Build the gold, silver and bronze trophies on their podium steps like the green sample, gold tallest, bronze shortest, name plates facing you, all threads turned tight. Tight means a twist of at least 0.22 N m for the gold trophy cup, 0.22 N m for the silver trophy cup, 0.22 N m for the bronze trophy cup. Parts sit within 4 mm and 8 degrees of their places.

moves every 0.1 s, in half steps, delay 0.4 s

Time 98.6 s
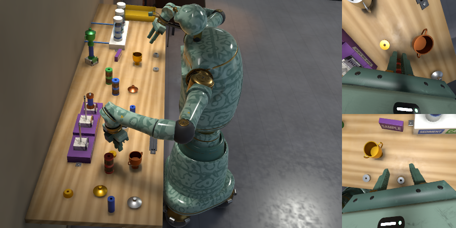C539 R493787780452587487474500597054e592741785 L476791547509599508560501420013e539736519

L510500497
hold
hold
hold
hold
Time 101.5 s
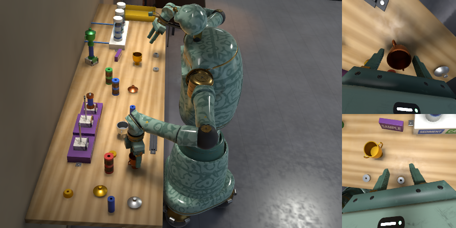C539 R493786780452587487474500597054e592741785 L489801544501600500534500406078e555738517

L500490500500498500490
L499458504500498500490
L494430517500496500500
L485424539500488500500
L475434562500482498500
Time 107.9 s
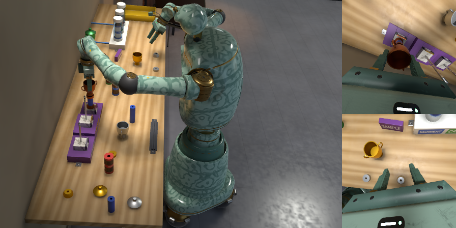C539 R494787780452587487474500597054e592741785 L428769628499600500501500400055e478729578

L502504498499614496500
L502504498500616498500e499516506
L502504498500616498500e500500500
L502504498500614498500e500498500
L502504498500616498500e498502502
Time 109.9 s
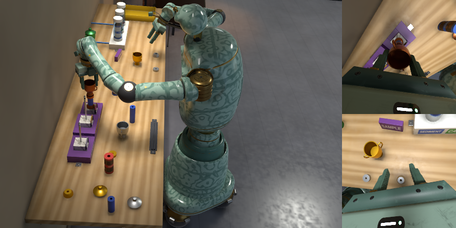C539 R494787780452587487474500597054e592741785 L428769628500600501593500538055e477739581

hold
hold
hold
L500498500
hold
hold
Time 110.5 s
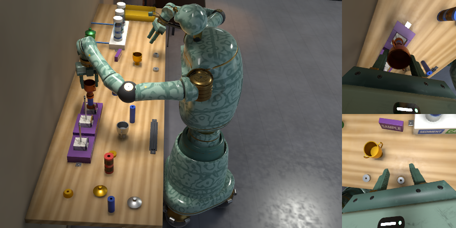C539 R494786780452587487474500597054e592741785 L428769628500600501594500533055e477739581

hold
L502500500500500500540
L502500500500500500540
L500498500500500500540
L500498500500500500514
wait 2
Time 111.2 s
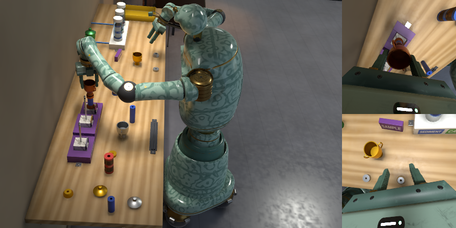C539 R493787780452587487474500597054e592741785 L428770628500600501594500533088e477739581

L502500498498490500500
L502502498498450500500
L500504498498412500500
L500502498498398502500
L500500500500396502500
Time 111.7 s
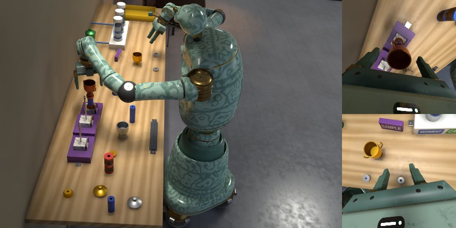C539 R493787780452587487474500597054e592741785 L428769627500600500593500536102e477739581

L502498500500394502500
L502498498500394500500
L500498498500396500500
L500498500500394500500
L502498500500394502500
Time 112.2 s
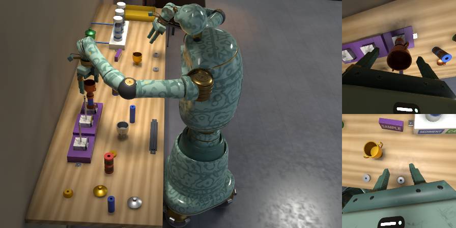C539 R493787780452587487474500597054e592741785 L428770627500600500526500597102e478732578

L502498500500396502500
L502498500500396500500
L502498500500394500500
L500498500500394500500
L500498500500396500500
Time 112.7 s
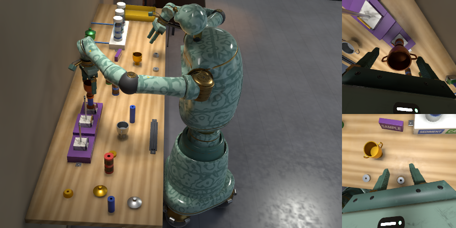C539 R493787780452587487474500597054e592741785 L428770627500600500431500573102e479724577

L502498500500396500500e509466505
L502498500500396500500
L500498500500396502500
L500498500500394502500
L502498500500394500500
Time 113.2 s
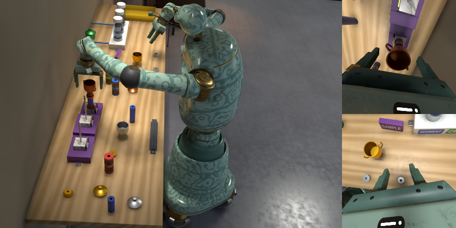C539 R493787780452587487474500597054e592741785 L428770627500600500402500480102e481716579

L502498500500396500500e501484510
L500498500500396500500e501494506
L500500500500406500500e500500502
L500498500500444500500
L502498500500482500500
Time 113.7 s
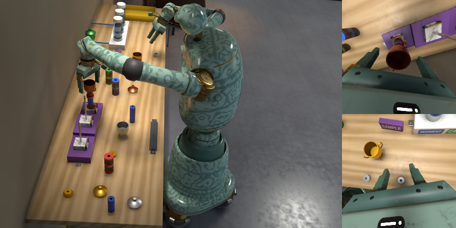C539 R494787780452587487474500597054e592741785 L428770627500600500465500406102e482709581

hold
hold
L500500500500500500460
L500500500500500500460
L502500500500500500460
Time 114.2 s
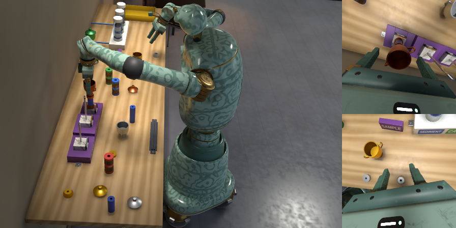C539 R493787780452587487474500597054e592741785 L428770627500600500510500400102e482709581

L502498500500500502460
L500498498500500502460
L500498498500500500490
L500498500500512500490
L502498500500554500490
L502500500500594500500
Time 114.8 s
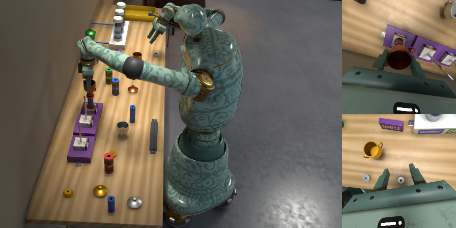C539 R493787780452587487474500597054e592741785 L428770628500600500510500401056e483709581

L502500498500610498500
L502500498500612498500
L502500498500612498500
L502500498500610498500
L502500500500612498500
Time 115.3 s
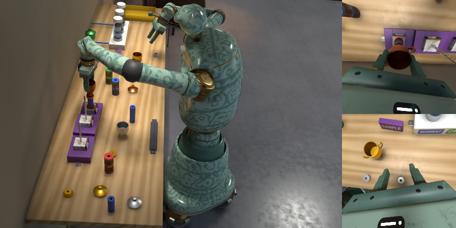C539 R493787780452587487474500597054e592741785 L428770628500600500461500408056e481714579

L502500500500612498500
L502500500500612498500
L502502500500612498500
L502502500500612498500
L502502500500612498500
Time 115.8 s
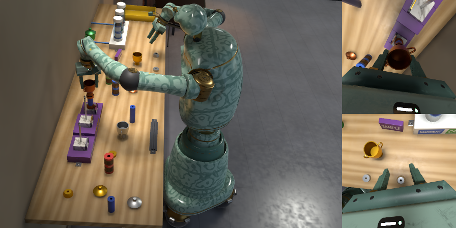C539 R493787780452587487474500597054e592741785 L428770627500600500400500490056e479723578

L502502498500612498500
L502502498500612498500
L502502500498612498500
L502502500498612498500
L502502498498612498500
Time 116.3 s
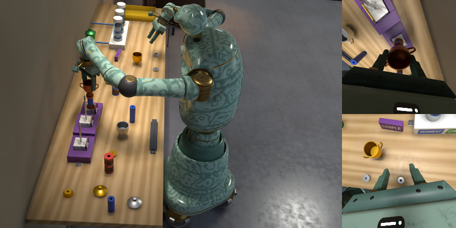C539 R493787780452587487474500597054e592741785 L427770628499600501444499583056e478732578

L502502498498612498500e499512508
L502502500498612500500e500500502
L502502500498600500500
L500502498498560500500
hold
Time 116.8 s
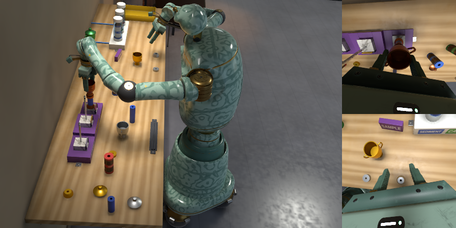C539 R493787780452587487474500597054e592741785 L428770628500600501547499588056e477739581

L500502500498502500500
hold
L500500500500500500500
hold
hold
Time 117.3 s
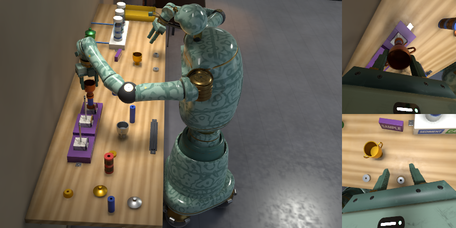C539 R494787780452587487474500597054e592741785 L428770627500600501588500547056e477740581

hold
L500500500500500500500
hold
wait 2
L500500500500500500540
L500500500500500500540
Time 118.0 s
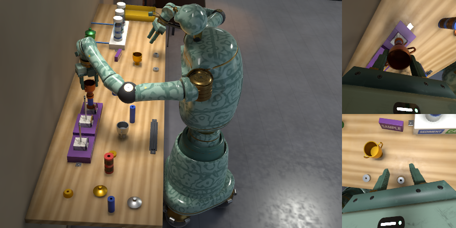C539 R494787780452587487474500597054e592741785 L428770627500600501588500547056e477740581

L502498500500500500534
L502498500
L500498500500498500500
L500500500498464500500
L502500500498418500500
L502500500498392500500
L500500498498386502500
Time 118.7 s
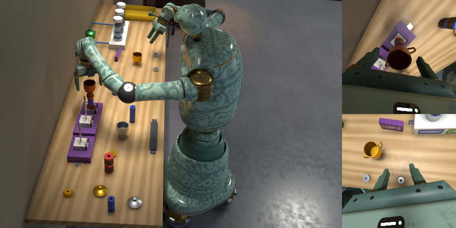C539 R494786780452587487474500597054e592741785 L428770627500600501588499547102e477740581

L500498500500386502500
L502498500500386500500
L502498498500388500500
L500498500500388502500
L500498500500386500500
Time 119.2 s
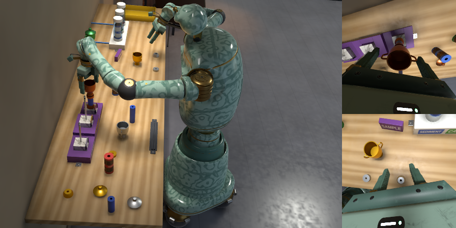C539 R493787780452587487474500597054e592741785 L428771627500600499523501597102e478732579

L502498500500386500500
L502498500500388500500
L500498500500386500500
L500498500500386502500
L500498500500388502500
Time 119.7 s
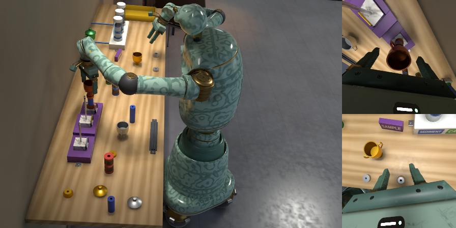C539 R493787780452587487474500597054e592741785 L428771627501600500424500565102e479724578

L502498500500388500500
L502498500500386500500e506466511
L500498500500386500500
L500498500500386500500
L500498500500386500500
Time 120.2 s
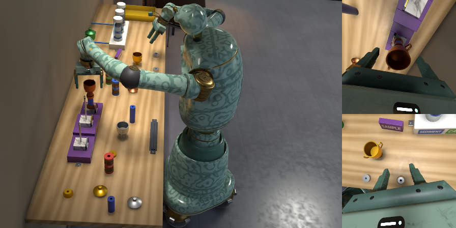C539 R493787780452587487474500597054e592741785 L428770627500600501404500473102e480718578

L500498500500386502500e504494501
L502498500500388502500e500500498
L502500498500388500500e502498500
L500498500500386500500e502502500
L500500500500388502500e498502500
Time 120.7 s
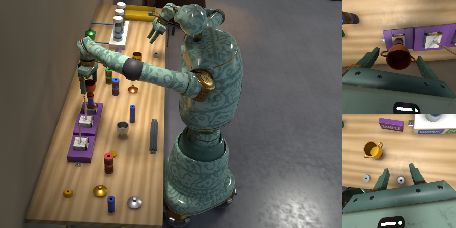C539 R493787780452587487474500597054e592741785 L428770628500600500492500400102e482710581

L500500500500422502500
L502498500500468500500
L502498500
L500500500500500500500
L500500500500500500460
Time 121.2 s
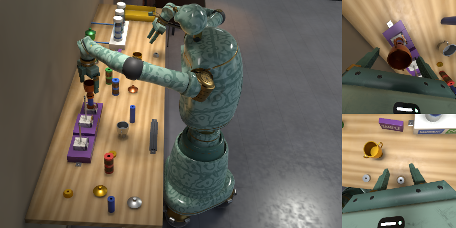C539 R493787780452587487474500597054e592741785 L428771628499600500582500443102e482709581

L502498500500500500460
L502498500500500500460
L500498498500500500460
L500500500500502500460
L500500500500502500490
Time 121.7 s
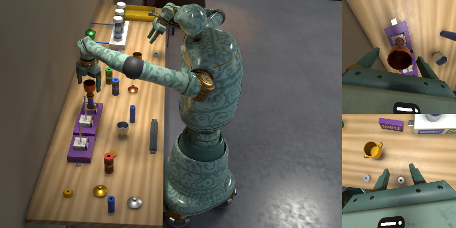C539 R493787780452587487474500597054e592741785 L428771628500600500586500449075e482709582

L502500500500502500490
L502500500500534500490
L502500500500580500500
L500500500500606498500
L500500500500612498500
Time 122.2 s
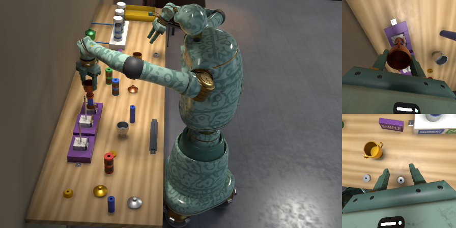C539 R493787780452587487474500597054e592741785 L428770628500600500586500448055e482709581

L502502500500614498500
L502502498500614498500
L502502498500614498500
L502502498498614498500
L502502498498612498500
